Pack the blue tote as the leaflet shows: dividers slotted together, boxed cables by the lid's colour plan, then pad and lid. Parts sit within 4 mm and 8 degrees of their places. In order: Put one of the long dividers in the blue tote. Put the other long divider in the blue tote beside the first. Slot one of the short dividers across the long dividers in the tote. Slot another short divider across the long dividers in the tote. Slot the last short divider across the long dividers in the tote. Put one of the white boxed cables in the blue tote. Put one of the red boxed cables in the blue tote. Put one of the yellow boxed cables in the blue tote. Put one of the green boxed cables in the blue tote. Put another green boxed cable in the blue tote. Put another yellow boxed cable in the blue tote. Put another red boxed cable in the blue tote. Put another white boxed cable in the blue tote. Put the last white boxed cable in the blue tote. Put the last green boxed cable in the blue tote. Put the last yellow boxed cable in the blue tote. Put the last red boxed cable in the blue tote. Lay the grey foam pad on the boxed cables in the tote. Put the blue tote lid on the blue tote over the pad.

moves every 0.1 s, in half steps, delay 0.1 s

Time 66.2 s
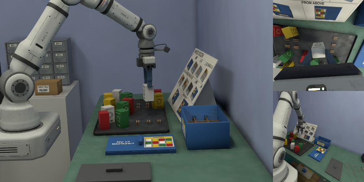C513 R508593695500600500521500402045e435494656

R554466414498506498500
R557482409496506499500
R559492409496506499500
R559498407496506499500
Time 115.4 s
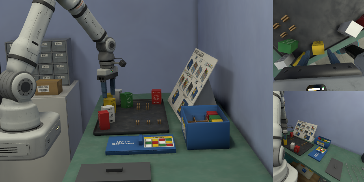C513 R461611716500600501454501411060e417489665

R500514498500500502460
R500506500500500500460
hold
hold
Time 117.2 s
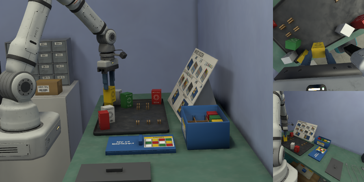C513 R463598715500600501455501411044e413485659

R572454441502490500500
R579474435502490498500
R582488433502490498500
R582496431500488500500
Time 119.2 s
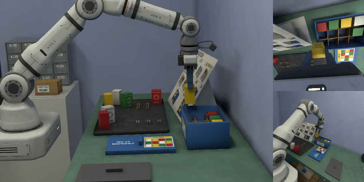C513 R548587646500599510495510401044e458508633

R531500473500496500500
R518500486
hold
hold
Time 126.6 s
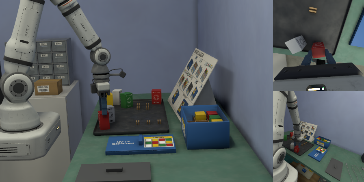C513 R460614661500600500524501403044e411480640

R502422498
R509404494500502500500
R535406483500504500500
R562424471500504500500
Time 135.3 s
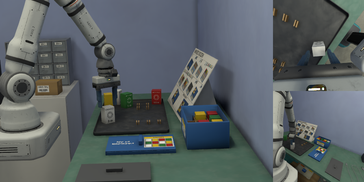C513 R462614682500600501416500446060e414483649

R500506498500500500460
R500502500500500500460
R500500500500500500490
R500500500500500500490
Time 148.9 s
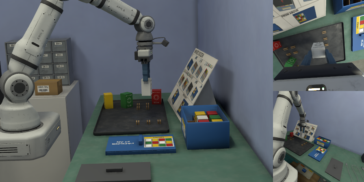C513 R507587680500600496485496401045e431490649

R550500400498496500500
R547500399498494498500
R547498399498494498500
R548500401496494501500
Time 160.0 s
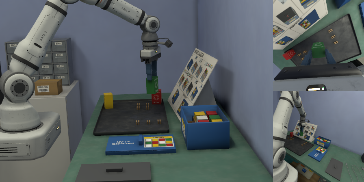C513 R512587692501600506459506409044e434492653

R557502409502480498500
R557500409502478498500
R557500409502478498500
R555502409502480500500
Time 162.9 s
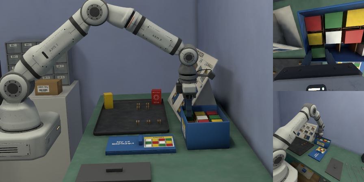C513 R544613641500599511500511401044e462513631

hold
R500500500
hold
R500500500500500500514
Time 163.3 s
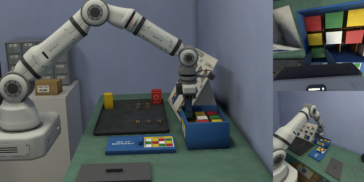C513 R544614641500599511500511401044e462513631

R500498498500500500509
R499498496
hold
hold
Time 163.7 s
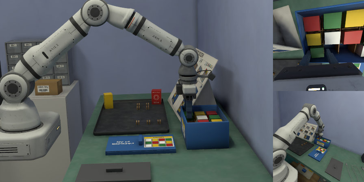C513 R544614640500599511500511401053e462513631

hold
hold
hold
R499480496
R497458496500500500507
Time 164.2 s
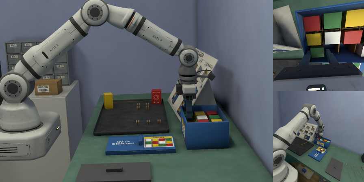C513 R544614640500599511500511401053e462513631

R482436512500498500500
R464430534498498500500
R447446560498496500500
R436472576498494500500
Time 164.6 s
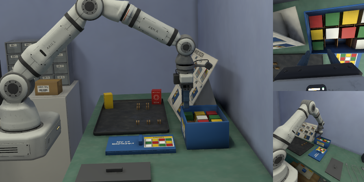C513 R540602643500599511500511401060e456506632

R431490585498494500500
R428496588498494500500
R427500586498494500500
R429500585498496500500
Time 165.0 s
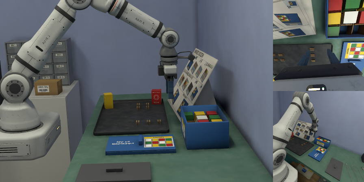C513 R526598661500600509505509401060e445497640

R430500587498496500500
R430500587498494500500
R430500587498494500500
R430500587498494500500
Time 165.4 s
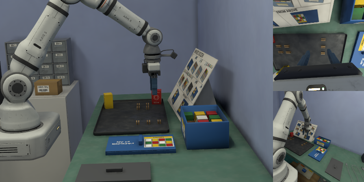C513 R510599679500600507508507401060e436492647

R430500587498494500500
R430500587500494500500
R430500587500496500500
R430500587498496500500
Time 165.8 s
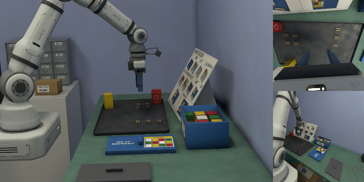C513 R493599700500600505513505401060e426490656

R430500587498494500500
R430502587498494500500
R430502587498494500500
R430502587498494500500
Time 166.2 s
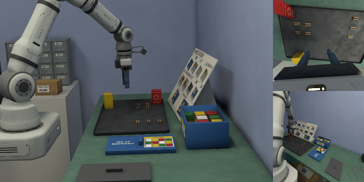C513 R480599717500600503516503401060e422490662

R429506585500494500500
R433514583500496500500
R443524572500496500500
R454532558500496500500
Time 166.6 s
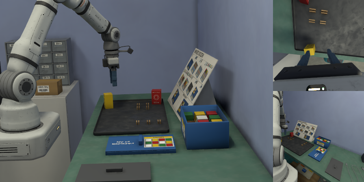C513 R463601737500600501520501402060e417493674

R472534534
R487526515
R496514503
R500504500500500500500
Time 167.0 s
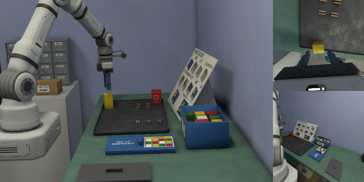C513 R458607743500600501522501402060e417495678

hold
hold
hold
R500514500
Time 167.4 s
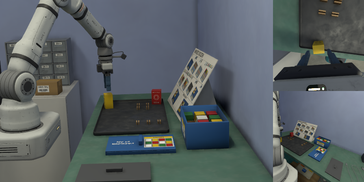C513 R458608743500600501522501402060e417496679

R502530500
R502534500500498500500
R500526500500498500460
R500514498500500500460
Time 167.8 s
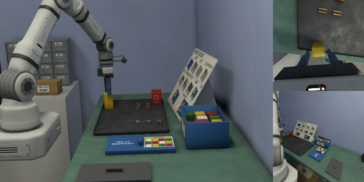C513 R458614743500600501523501403058e418498681

R500506500500500500460
R500502500500500500460
R500502500500500500490
R500502500500500500490
R500502500500500500490
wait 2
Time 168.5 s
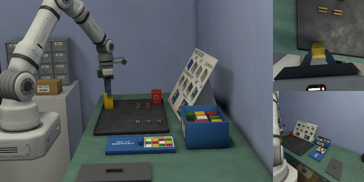C513 R458614743500600501522501403044e419498682

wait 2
R500480500
R500456500
R502422498
R506400491
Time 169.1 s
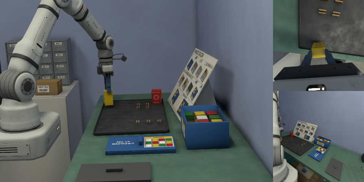C513 R458606743500600501522501403044e416495678

R522404467500502500500
R537422442500504500500
R552448422500504502500
R558470411498504500500
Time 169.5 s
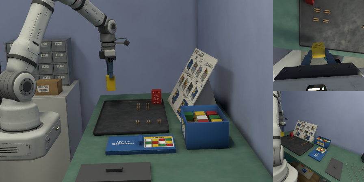C513 R464590735500600502521502402044e414489669

R563486408498504500500
R563494406498506500500
R562498404500506498500
R563500406500504498500
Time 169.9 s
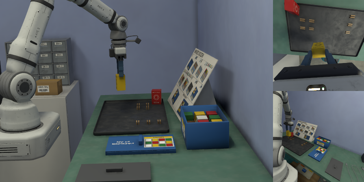C513 R477587715499600501517502401044e416486659

R563502406498504500500
R565502406498506500500
R563502406500506498500
R563500406500504498500
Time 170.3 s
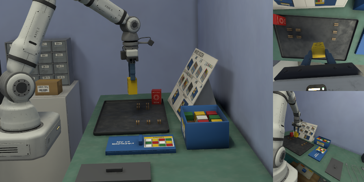C513 R493587692500600502513502401044e422486650

R563500406498504498500
R565502406498506500500
R563502406500506500500
R563500406500506498500
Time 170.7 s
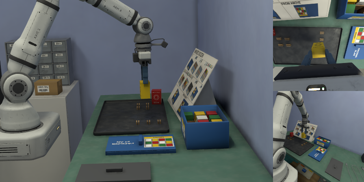C513 R505588674500600501510501400044e426487645

R561500404
R562502404498504500500
R565502406498506500500
R563502406500506498500
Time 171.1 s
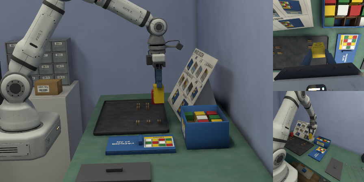C513 R519588654500600501506501400044e434490639

R561500406500504498500
R563500406500504500500
R563502406498506500500
R561502408498506498500
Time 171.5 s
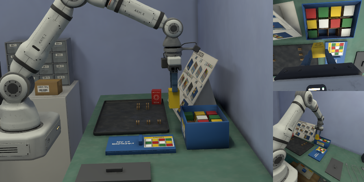C513 R532588633500600501503501400044e444496631

R555500418500504498500
R547500429500504500500
R533500451
R518500470
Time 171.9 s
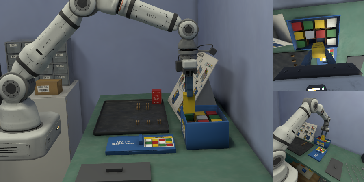C513 R544589616500600501499501400044e455505622

R507498486
hold
hold
hold
hold
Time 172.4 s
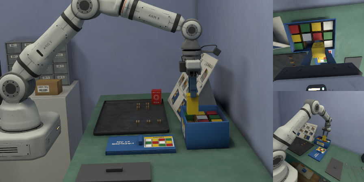C513 R545588614500600501499501400044e456506622

R498514502
R497532505
R495548503
R494556501
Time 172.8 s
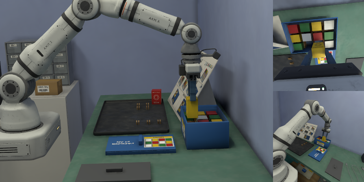C513 R545593615500600501499501400044e456507622

R494558499
R496554501
R498550500
R498546500
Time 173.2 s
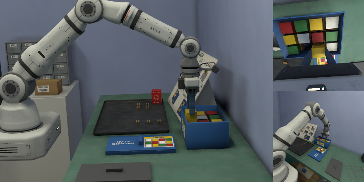C513 R544605615500600501499501400044e459509622

R500536500
R500526500
R500514500
hold
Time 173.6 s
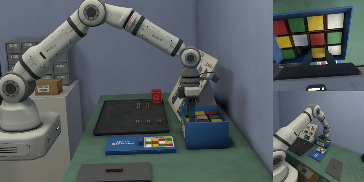C513 R544613615500600501499501400044e461512621

R498498500
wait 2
R500498500
R500496500500500500514
R500498500500500500508
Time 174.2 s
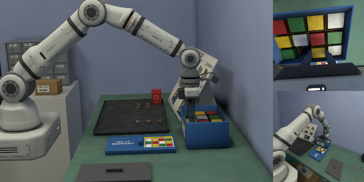C513 R544613615500600501499501400044e461512621

hold
hold
hold
hold
R500478500
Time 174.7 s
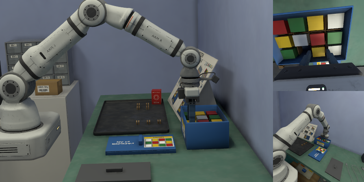C513 R544613615500600501499501400052e461512621

R498460509500498500508
R492454542500488500500
R485464578500476500500
R481480602500468500500
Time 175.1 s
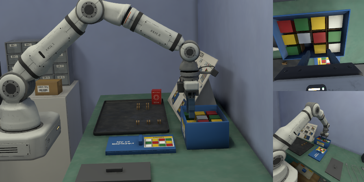C513 R543605621500600501505501400060e457508626

R479494608500466500500
R479502610500466500500
R479502610500468500500
R479502610500468500500
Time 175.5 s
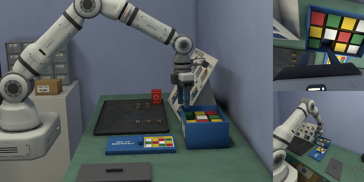C513 R539604641501600500527500404060e455505634

R479502610500466500500
R479504610502466500500
R479504610502466500500
R479502610500466500500
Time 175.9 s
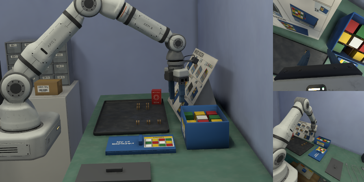C513 R534605668501600501553500415060e453505647

R481502610500466500500
R481504610500468500500
R479504608502468502500
R479502610502466500500
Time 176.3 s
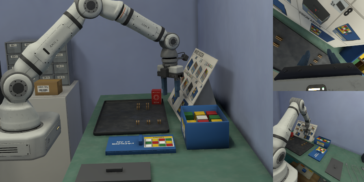C513 R529605691501600500572500431060e452508659

R479502610500466500500
R479504610500466500500
R481504610500466500500
R481504610502468500500
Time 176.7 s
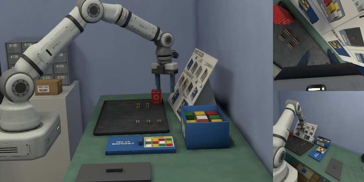C513 R525606715500600500587500451060e451514671

R479504610502468500500
R479504610500466500500
R481504608500468500500
R482504595502472500500
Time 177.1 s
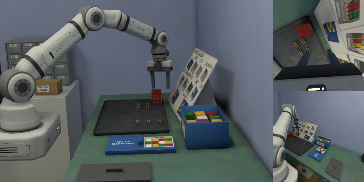C513 R520607739500600500597500474060e451525684

R485502580502476500500
R489500555500482500500
R493502534500490500500
R497500515502496500500
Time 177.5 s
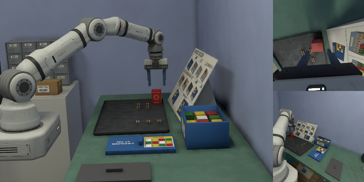C513 R517607753500600500599500489060e451533690

R499498504502498500500
hold
R500500500
hold
hold
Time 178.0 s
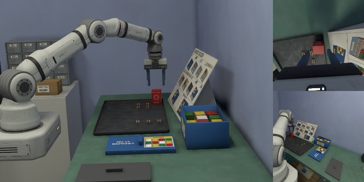C513 R517607755500600501600500491060e451534691

R500516500500504500500
R500532498500506500500
R499534496500506500500
R499526496500504500460
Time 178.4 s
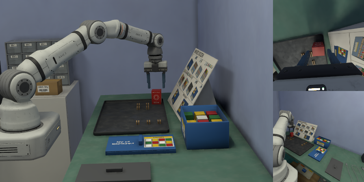C513 R517613755500600501599500488060e451535691

R498514498500502500460
R500506500500502500460
R500500500500500500460
R500500500500500500490
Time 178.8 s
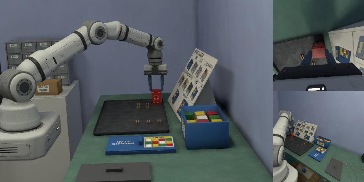C513 R517614755500600501599500487045e451535691

R500500500500500500490
R500500500500500500490
R500500500500500500490
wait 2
R500480500
R500456500
R500422498
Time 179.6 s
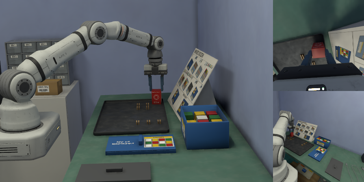C513 R517612755500600501599500487044e451534691

R500404490500502500500
R507404464500512500500
R515422434500522500500
R521446410500530500500
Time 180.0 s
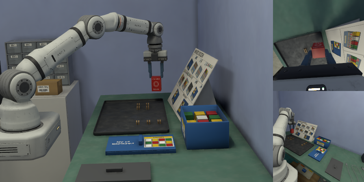C513 R517595752500600501599500483044e449528688

R522468398500534500500
R523484391498536500500
R523492391498536500500
R523498391500536500500
